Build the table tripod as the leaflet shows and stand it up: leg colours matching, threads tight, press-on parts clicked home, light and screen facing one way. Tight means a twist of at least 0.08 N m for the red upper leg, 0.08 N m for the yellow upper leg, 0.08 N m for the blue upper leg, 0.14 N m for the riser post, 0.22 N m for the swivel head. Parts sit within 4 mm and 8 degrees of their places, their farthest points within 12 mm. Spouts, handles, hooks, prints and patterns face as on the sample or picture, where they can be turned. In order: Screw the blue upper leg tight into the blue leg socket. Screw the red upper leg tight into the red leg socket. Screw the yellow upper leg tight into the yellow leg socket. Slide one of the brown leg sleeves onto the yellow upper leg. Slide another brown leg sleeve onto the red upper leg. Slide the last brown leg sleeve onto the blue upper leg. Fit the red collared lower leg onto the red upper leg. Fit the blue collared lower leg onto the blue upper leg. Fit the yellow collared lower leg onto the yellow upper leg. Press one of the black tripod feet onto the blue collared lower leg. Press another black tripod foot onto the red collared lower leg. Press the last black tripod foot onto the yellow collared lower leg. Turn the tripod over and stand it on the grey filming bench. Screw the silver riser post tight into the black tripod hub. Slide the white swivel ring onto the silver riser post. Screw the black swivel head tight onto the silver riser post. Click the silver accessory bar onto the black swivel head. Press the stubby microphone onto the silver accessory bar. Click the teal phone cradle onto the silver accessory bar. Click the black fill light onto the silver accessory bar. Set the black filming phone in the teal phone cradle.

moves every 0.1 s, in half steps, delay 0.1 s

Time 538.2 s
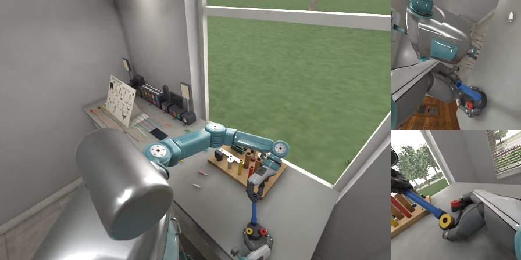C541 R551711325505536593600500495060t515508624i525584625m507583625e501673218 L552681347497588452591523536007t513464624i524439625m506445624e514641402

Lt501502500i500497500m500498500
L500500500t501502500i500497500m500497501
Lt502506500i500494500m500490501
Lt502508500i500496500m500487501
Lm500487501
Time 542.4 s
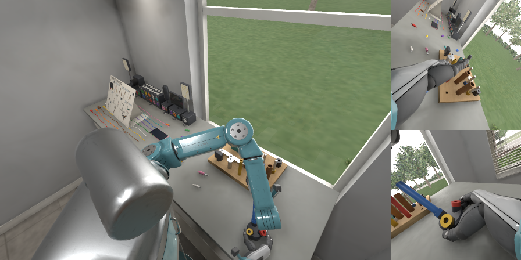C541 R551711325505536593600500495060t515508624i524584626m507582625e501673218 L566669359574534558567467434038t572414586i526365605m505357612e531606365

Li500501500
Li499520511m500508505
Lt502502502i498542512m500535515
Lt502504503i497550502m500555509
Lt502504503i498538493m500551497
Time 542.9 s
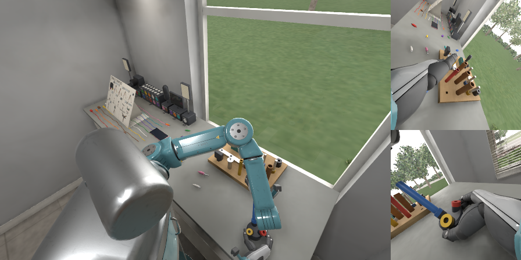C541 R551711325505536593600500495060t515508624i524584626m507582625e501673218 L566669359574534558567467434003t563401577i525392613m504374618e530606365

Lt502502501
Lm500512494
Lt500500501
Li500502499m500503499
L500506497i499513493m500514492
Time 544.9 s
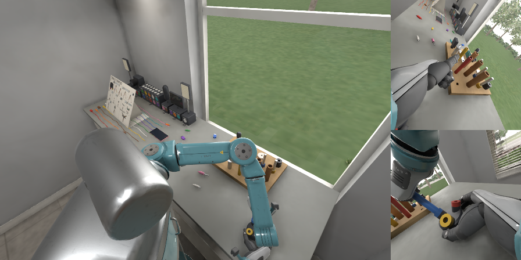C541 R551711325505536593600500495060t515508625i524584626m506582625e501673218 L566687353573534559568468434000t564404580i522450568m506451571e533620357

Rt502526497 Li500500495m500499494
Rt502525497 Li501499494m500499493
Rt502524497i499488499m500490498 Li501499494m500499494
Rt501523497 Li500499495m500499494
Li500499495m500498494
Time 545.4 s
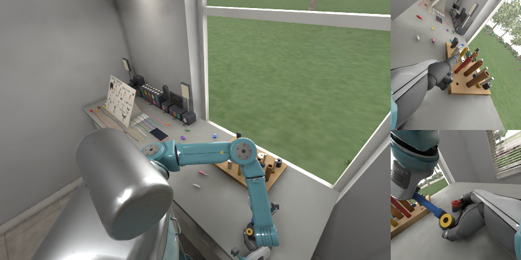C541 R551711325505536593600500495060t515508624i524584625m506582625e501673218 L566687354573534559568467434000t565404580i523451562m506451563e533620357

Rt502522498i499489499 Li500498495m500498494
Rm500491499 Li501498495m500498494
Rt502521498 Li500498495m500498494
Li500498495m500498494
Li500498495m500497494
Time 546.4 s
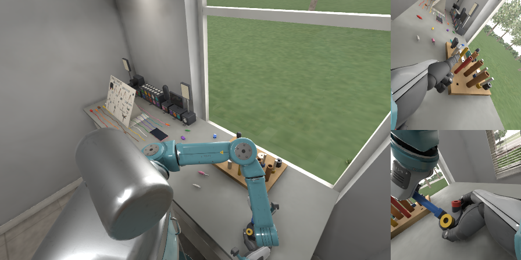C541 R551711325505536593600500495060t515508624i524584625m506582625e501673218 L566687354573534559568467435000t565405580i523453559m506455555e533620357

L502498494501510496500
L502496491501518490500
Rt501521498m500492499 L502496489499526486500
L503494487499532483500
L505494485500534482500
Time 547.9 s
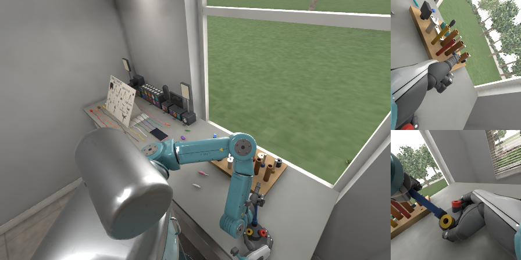C541 R551711325506536593600500494060t515507624i524584625m507582625e500673218 L569682344599508507510454412000t566405580i523454558m506455555e533616360

Lt501500500i501497495m500497494
Li500499498m500499499
Li500499514m500500518
Lt499499500i499490529m499487537
Li500484532m499481540
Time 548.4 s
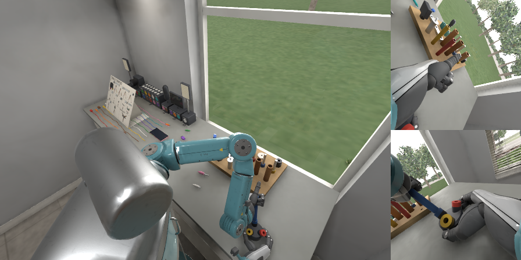C541 R551711325506536593600500494060t515508624i524584625m506582625e500673218 L569682344600508506509454412000t568406580i523455566m506457564e533616360

Lt497499500i500483523m499480525
Lt495498499i500488511m500487513
Lt497499500i500494503m500493506
Lt497499499m500497503
Lt499500500
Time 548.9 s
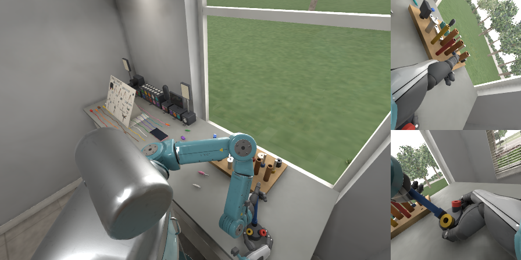C541 R551711325505536593600500495060t515508624i524584625m506582625e501673218 L568682344600507506509454412000t564405580i522436595m505434600e533616360

L500500500t500499500
Lt501500500
L498498499
L494492498
L491484498
L490472505
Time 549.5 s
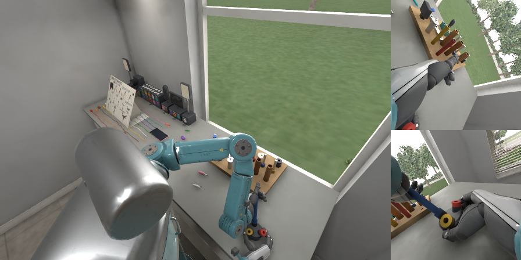C541 R551711325505536593600500495060t515508624i524584625m506582625e501673218 L568682344600507506509454412000t564404580i522436595m505434600e533616359

L491458513
L496446523
L501440530
L502448525
L501464520
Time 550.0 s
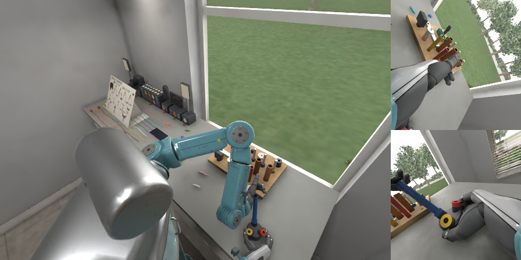C541 R551711325505536593600500495060t515508624i524584625m506582625e501673218 L566670348600507506509454412000t564404580i522436595m505434600e530606366

L501480511
hold
L500498500
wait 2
Lt503503502i500500504
Lt512524516i500493519m500496507
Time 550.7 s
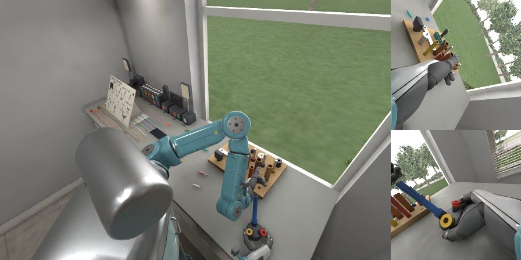C541 R551711325505536593600500495060t515508624i524584625m506582625e501673218 L567665351600507506509454412000t564404580i522436595m505434600e528601370

Lt505556535i500476529m501483518
Lt475582541i501467523m501470522
Lt447583528i501471509m501470515
Lt451556511m501480506
Lt471530499i501492499m501488502
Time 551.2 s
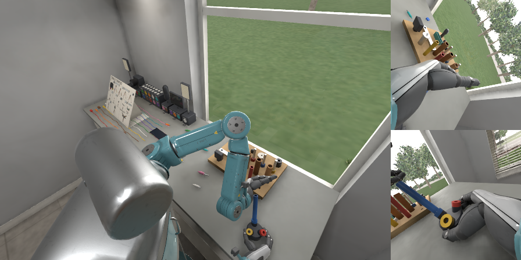C541 R551711325505536593600500495060t515508624i524584625m506582625e501673218 L567665351600507506509454412046t560470620i523406625m506411622e528601370

hold
Lt492505498
hold
Lt496500500
L498498499498498499500t499490501i500504501m500504499
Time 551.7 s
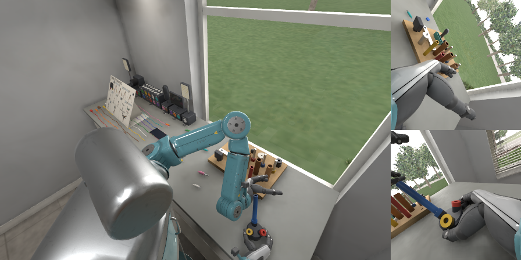C541 R551711325505536593600500495060t515508624i524584625m506582625e501673218 L567665351600507506509454412096t517512623i524394624m507394626e528601370

R500500500500494500500 L492496493493494499500t499485501i500509501m500509499
R503500500500490500500 L484490488487486500500t500484501i500514501m500512500
R504498498500488500500 L472484484477474499500t500487500i500512500m500513500
R504498498500488500500t501513499i500494500m499495499 L461476475467466498500t500487500i500511499m500513500e497482479
R503500500501488498500t500503500i500499500m500499500 L451470465459456499500t500487500i500511500m500512500e490450460
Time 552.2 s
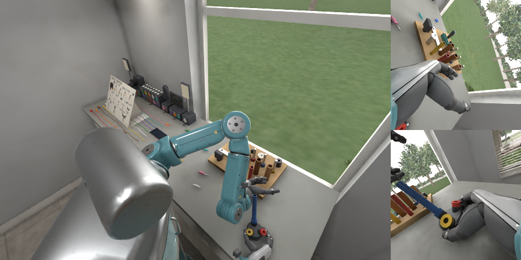C541 R551711325499536593600500501060t515508624i524584625m506582625e501672217 L563663349598507516518445418073t515495624i524408626m507406625e529602369

R503500500501488498500t500499500i500501500m500501500 L443462462452446498500t500487500i500512500m500512500e478428455
Rt500499500i500501500m501501500 L439458461446440496500t500490500i500513500m500512500e476436476
Rt500498500i500502500m500502500 L438462465443440496500t500498500i500511500m500512500e484470515
Rt500498500i500502500m500503500 L445468481443440499500t500499500i500505500m500505500
Rt500494500i500507500m500509500 L455474503443438499500t500498500i500503500m500504500
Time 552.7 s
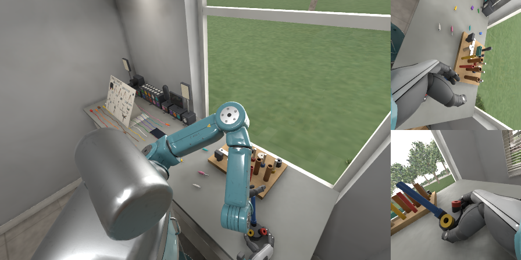C541 R551711325492536593600500509065t515505624i524586625m506584625e501673217 L547654341581521554544417467038t515479624i524427625m507426625e524589363

Rt500490500i500511500m500512500 L468484525443438496500
R498500499500504500500t500493500 L481494544443438496500i500502500
R497500500500512500500 L499506560443440499500t500501500i500501500
R496500502500524500500 L514516570443440499500t500498500i500501500m500501500
R493500502500536500500 L527524576444440497500t500499500i500499500m500500501e429556626
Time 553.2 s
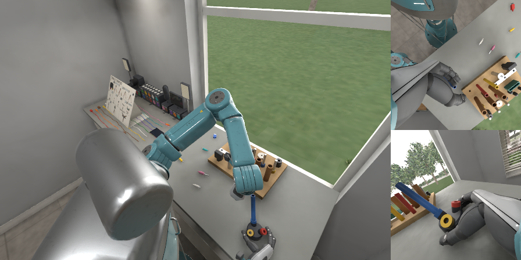C541 R551711325496536593600500505086t515496624i524597625m506597625e501673217 L538652349545555570541418539033t515478624i524430625m507430625e516592390

R490502502500546500500 L537528574444440497500m500499500e423558608
R489502504500558500500 L542530573444440497500m500499500e423562589
R488502505500566500500 L547532575444440497500
R488500508500568500500e457546587 L545532576446440496500i500501500
R489500506500564500500e459536597 L544534575447442497500
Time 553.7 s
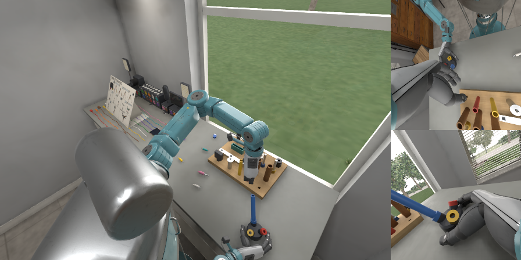C541 R551711325538536585591500460086t515496624i524597625m506597625e494681226 L547661368511588547501453588033t515477624i524429625m507429625e496608418

R492500506500556500500e462524594 L541536569450446497500
R493500505500548500500e468512583 L533536560456454496500
R495500503500534500500 L525532548466464497500m500501500
R497500503500522500500 L520528535476474498500
R500500500501512498500 L513522519486484498500
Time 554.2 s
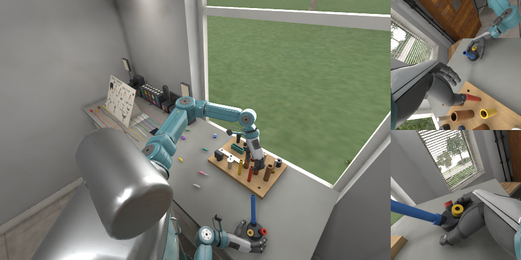C541 R550712326572536559563500422086t515496624i524597625m506597625e485687248 L556671384500600507458493590032t515477624i524430625m507429625e482619426

L505516510493492499500
hold
L500502500500498500500
hold
hold
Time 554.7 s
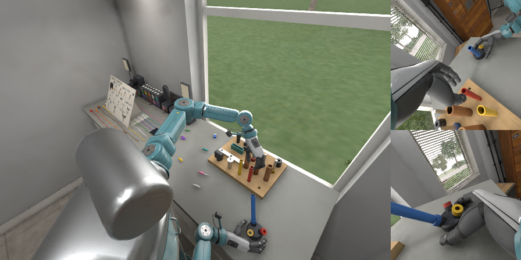C541 R550712326576535555559500419086t515496624i524597625m506597625e484687251 L557674387500600500450500587032t515477624i524430625m507430625e480621427

L500506497
L500514497
L498526499502502501500
L500532500
L500532500
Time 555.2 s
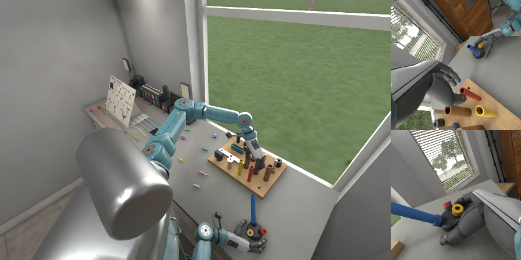C541 R550712326576535555559500419086t515496624i524597625m506597625e484687251 L557677386500600500450500587032t515477624i524430625m507430625e480621427

L499526502t500497500i500502500m500503500
L499518502t500495500i500505500m500505500
L500510500m500505500
Lt500496500i500505500m500505500
Lt500496500i500505500m500505500
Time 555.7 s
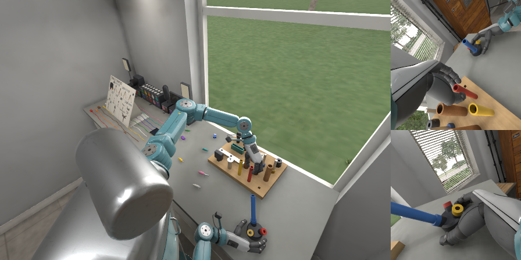C541 R550712326576535555559500419086t515496624i524597625m506597625e484687251 L557683386500600501451499587024t516473624i524434625m507434625e481622427

Lt500496500i500505500m500505500
Lt499496500i500505500m500505500
Lt499496500i500505500m500505500
Lt500501500i500505500m500501500
L500496500t500501500i500506500
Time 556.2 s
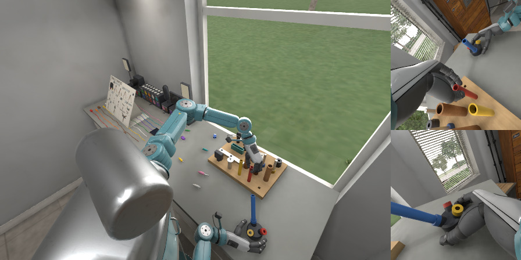C541 R550712326576535555559500419086t515496624i524597625m506597625e484687251 L557683386500600501451499587012t515469625i524441626m507441626e481622427

L500494500t500495499i500501500m500503499
L500484500t501488497i499502499m500506498
L500472500
L500464500t501489497i499504498
L500464500t501489497i499505498m499506497
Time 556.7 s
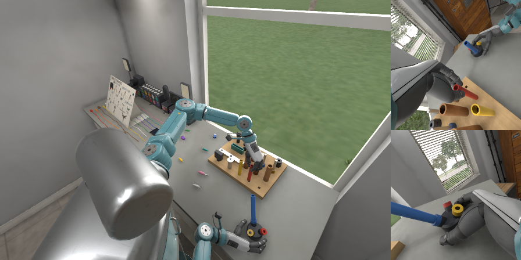C541 R550712326576535555559500419086t515496624i524597625m506597625e484687251 L557680386500600501451499587010t515468624i524443626m507442626e480622427

L501472498
L500480500
Lt500489497
L500496500
hold
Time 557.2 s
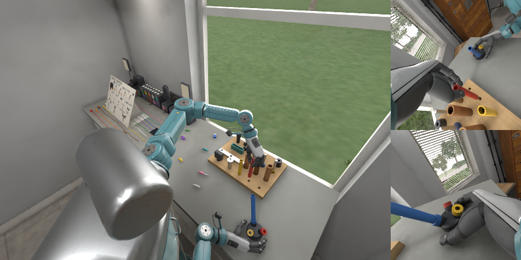C541 R550712326576535555559500419086t515496624i524597625m506597625e484687251 L557673386500600501451499587010t516467624i524443625m506442625e480621427

hold
R502500501499502502500t501506500i500493500m500494500
R502500501499504502500t501511500i500488500m500488500
R504500501499506502500t500512500i500487500m500488500
Rt500505500i500497500m500498500
R502498501500504500500t501521499i499490500m500491499
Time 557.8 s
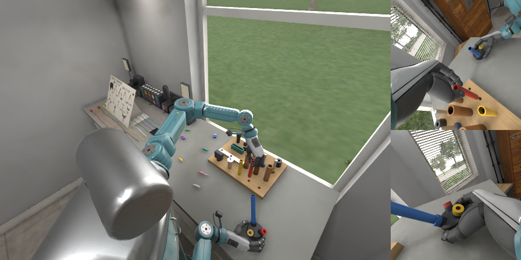C541 R550712326577536553557500418066t515506624i524587625m506587625e484687253 L557673386500600501451499587010t516467624i524443625m506442625e480621427

Rt503541492i498480498m499482496
Rt505553483i498471495m499475493
R501500498t504547486i498473496m499478494
Rt504543488m500477495
Rt503536491i499478497m500481496
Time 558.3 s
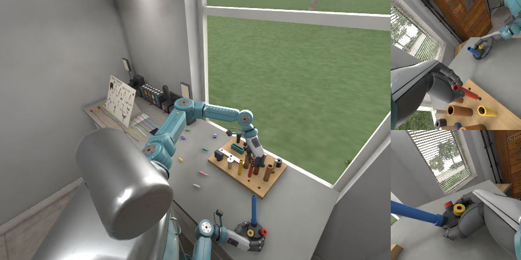C541 R551711326578536552555500417059t515511625i524585625m506584625e484686254 L557673386500600501451499587010t516467624i524443625m506442625e480621427

R500500500500496500500t502528495i499482499m500485498
R500500500500490500500t501521497i499487499m500490499
R503500497500476500500t501514499i499491500m500494500
R504500495500462500500t500510500i499493500m500495500
R507500492500450500500t500508500i500494500m500497500e537488408
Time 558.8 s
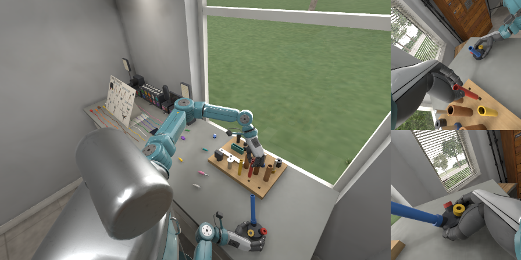C541 R551711326575536556560500420060t515509625i524585625m506584625e485687249 L557673386500600501451499587010t516467624i524443625m506442625e480621427

R507500492500440500500t501510500i500493500m500496500e546474397
R508500494500434500500t501519498i499490499m500493499e546462400 Lt499490497
R510500495500434500500t502530495i499484498m500488497e546454413
R510500495502434501500t502537493i498481498m499484497e542448430
R508500497502436501500t502534493i499482498m499486497e536452449
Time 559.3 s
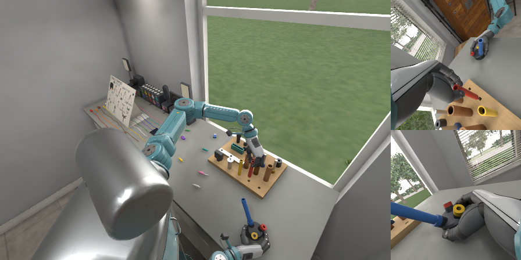C541 R551711326532536587594500465060t515508625i524584625m507583625e496680225 L557673386500600501451499587010t515467624i524443625m506442626e480621427

R508500497500446500500t502530495i499484499m500488498
R507500498500458500500t501521498i499489500m500491499
R504500498500474500500t500507500i499496500m500497500
R501500498500488500500t500499500i499500500m499500500
Rt500499500i500501500m500501500
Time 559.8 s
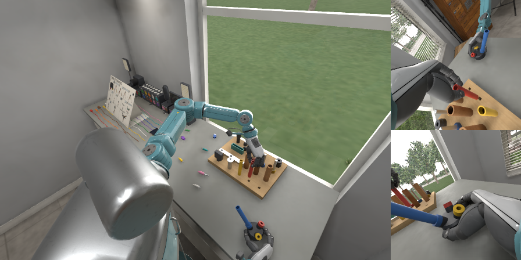C541 R551711325492536593600500509061t515508625i524585626m506583625e502672217 L557673386500600501451499587010t515467624i524443625m506442626e480621427

Rt500499500i500502500m500502500
Rt500499500i500502500m500502500
Rt500495500i500505500m500506500
R500500500500502500500t500490500i500510500m500511500
R500500500500508500500i500509500m500510500
R497500500500522500500
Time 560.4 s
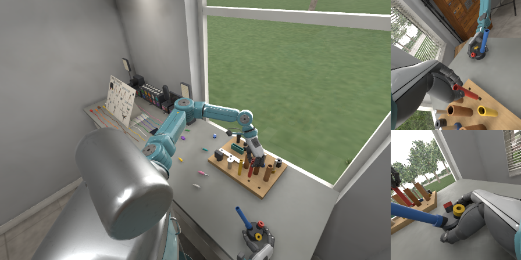C541 R551711325492536593600500509079t515499625i524594626m506593626e502672217 L557673386500600501451499587010t515467624i524443625m506442626e480621427

R493500502500536500500t500499500m500503500
R489500504500552500500
R488500505500566500500
R486500504500574500500
R488500505500574500500
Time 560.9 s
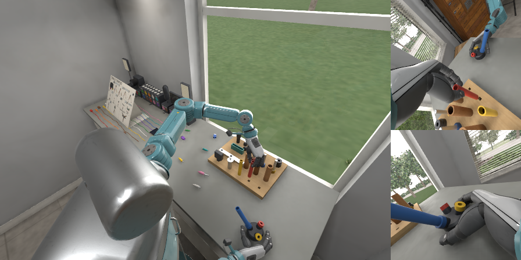C541 R551711325533536587594500465086t515496625i524597626m506597626e498678223 L557673386500600501451499587010t515467624i524443625m506442626e480621427

R491500508498570499500
R491500508498562499500e440532609
R492500506500548500500
R495500503500532500500
hold
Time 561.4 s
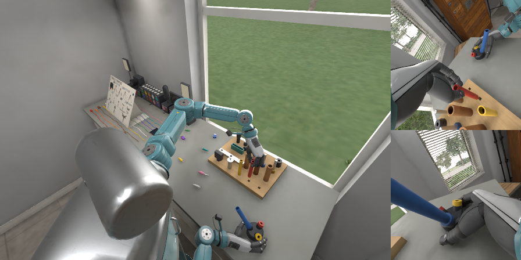C541 R550711326572536560564500423086t515496625i524597626m506598626e484688248 L557673386500600501451499587010t515467624i524443625m506442626e480621427

R500500500500504500500
hold
hold
R502500501t500505500i500495500m500495500 L497500495499492502500
R503500500t500510500i500490500m500489500 L493500486499482504500
R504500498500502500500t500511500i500489500m500488500 L489498480498470506500
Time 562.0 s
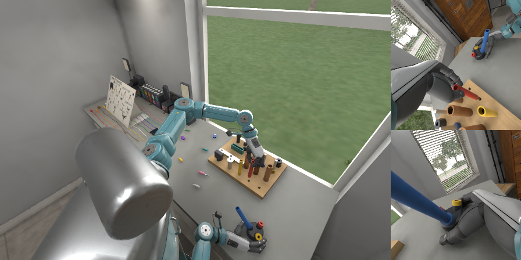C541 R550712326575536555559500419084t515497625i524596626m506597626e482688251 L557673386499600500449499586010t515467624i524443625m506442626e480621427

Rt500510500i500490500m500490500 L484498473497456510500
R501500498t500503500i500496500m500495500 L477500462494442516500t500489497i499505498
Rt501507500i500497500m500496499 L474500454493430518500t500488496i499506498m500507497
Rt502530496i499487499m500486497 L469498450493422518500t500486496
R500500500501502498500t504549487i498477497m499477494 L468498448491418519500i498506498m500508497
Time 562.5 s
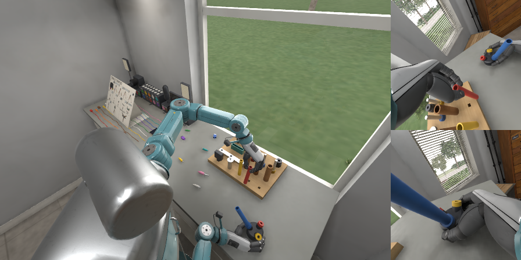C541 R550712325576536554558500419064t515506625i524585626m506586626e482688252 L552673377489599494417494555009t515467624i524444625m506442626e475622428

Rt505553483i498474495m499474492 L472498447490418521500
R500500500500500500500t504550485i498473495m499473493 L476498445490418521500e539482491
R501500498500498500500t503543489i499477497m500476495 L480498443493418520500e557472483
R501500498500496500500t503535493i499481498m500480496 L485496444493416520500e573466473
R501500498500488500500t502528495i499485498m500484497 L496498452493416520500e580466466
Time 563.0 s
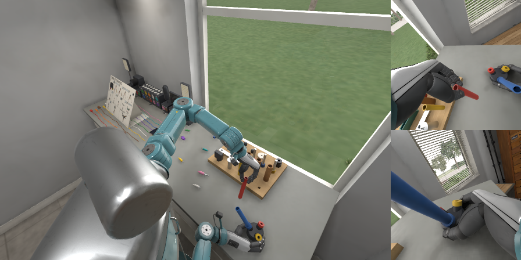C541 R551711325576536554558500418060t515510625i524584625m506585625e482687252 L544672362483595476404479485009t515467624i523444625m507442626e481619426

R501500498500480500500t501520497i499489499m499488498 L507498461491418519500e579466460
R504500498500468500500t500513499i499493500m499491499 L519498472491420519500
R505500497500458500500t500510500i500495500m500493500 L527500481491426519500
R505500494500448500500t500509500i500496500m500494500 L532506488494438516500e550484464
R507500495502442501500t501515499i500494500m500493499 L529514494497450513500e539490470
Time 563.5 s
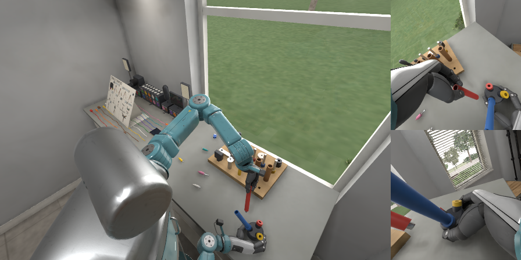C541 R551712325562536570575500434062t515507624i524584625m506585625e486687240 L547672352490591459444461427009t515467624i523444625m507442626e500611416

R510500495500442500500t501524498i499490499m500489498 L521518494496466507500e527496475
R508500497500444500500t502534494i499484498m499483496 L514518493497480503500e517502483
R507500498500450500500 L507516492499490502500t501488496i499505498
R507500498500458500500t502532495i499485499m499484497 L501514493t501490497i499504498m499507497
R506500500500472500500t501529496i499487499m500485497 L501508496
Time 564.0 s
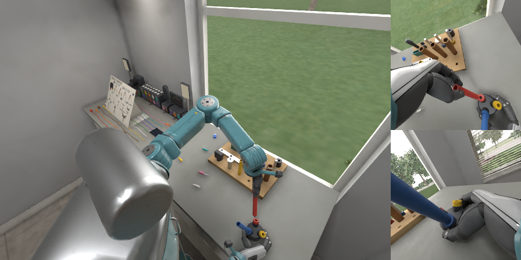C541 R551712325520536591598500479060t515508624i524583625m506584625e496679221 L552676350497589455470456416009t515467624i523444625m507442626e507610410

R503500500499482502500t501525497i499488499m500487498
Rt501522497i499490499m500488498 Lt500490497m500506497
R501500498500496500500t501520498i499491499m499489498
Rt501519498m499490498
Ri500492500
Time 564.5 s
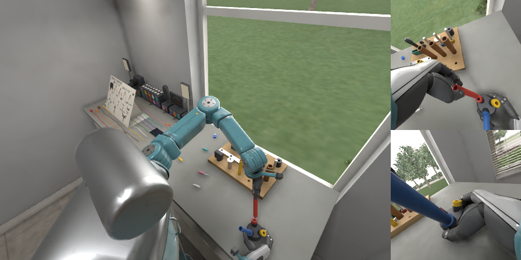C541 R551712325505536593600500495061t515508624i524583625m507584625e499675218 L553677349497589455470456416010t515467624i523444625m506442626e508611410

Rt501519499
Le500518503
Rt501521498i499490499m500489498 Le500536506
Rt501525497i499489499m500487498 Le500544506
Rt502528496i499487498m500486497 Le500546506
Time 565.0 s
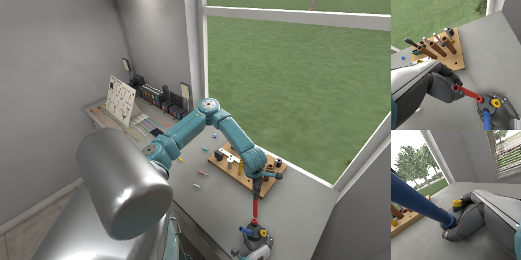C541 R551712325505536593600500495061t515508624i524583626m506584625e499675218 L553677349497589455470456416010t515467624i523444625m506442625e508614410

Ri499488499 Le500542503
Rt501526497 Le500540500
Rt501524497i499489499m499488498 Le499540502
R499500502t501523497i499490499 Le500542497
Rt501522498m499489498 Le501536496
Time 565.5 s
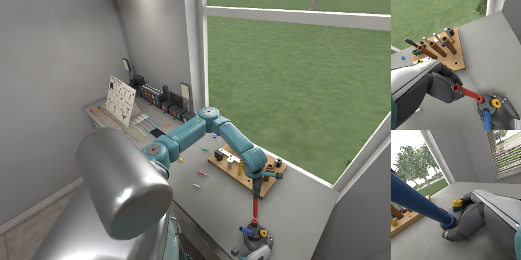C541 R551712325505536593600500495061t515508624i524583625m507584625e499675218 L553677349497589455470456416010t515467624i523444625m506442625e508626411

Rt501521498
Ri500491500
Rt501520499
Rm500490499
Rt501522498m500489498
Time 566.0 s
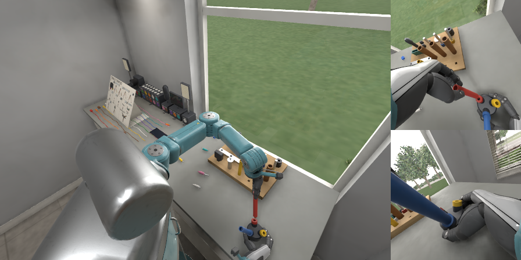C541 R551712325505536593600500495061t515508624i524583625m506584625e499675218 L553677349497589455470456416010t515467624i523444625m506442625e508630410

Rt502527497i499488499m500487498
Rt502530495i499486498m499485497 L500502497500502503500
L501502496499502504500i500503499
L501502496498502506500
Rt502527496i499487499 L501502496
Rt501524497i499489499m500487498 L500502497499502502500
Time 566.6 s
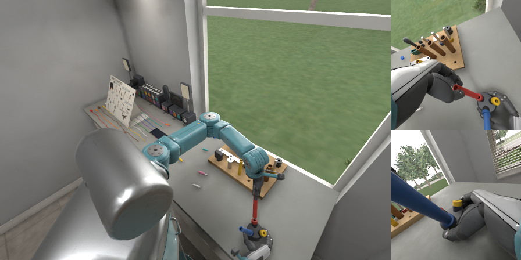C541 R551712325505536593600500495060t515509624i524583625m506585625e499675218 L553677348493588454470454416010t515467624i524444625m506442626e509631410

Rt501521498i499490499m500489498 L500500500
Rt501518499i499491500m500490499
Rt501517499i499492500
Rt501517499m499491499 L500500500
Rt501521498i499490499m499489498 L501502498t500489497i499504499m499507497
Rt502526497i499488499m499487498 L501506498
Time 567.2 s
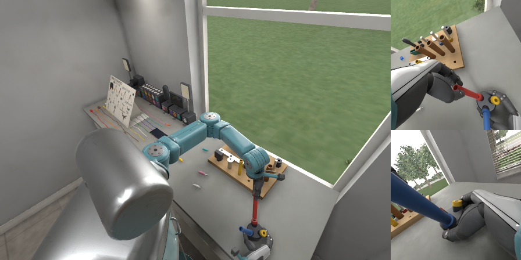C541 R551712325505536593600500495061t515508624i524584625m507585626e499675218 L553678348493588454469454417010t515467624i524444625m506442626e509631410

Rt502527497 L500508497t500488497
Rt502526497 L500506497t500488496m500508496
Rt501525497 L500504497
L500504497
hold
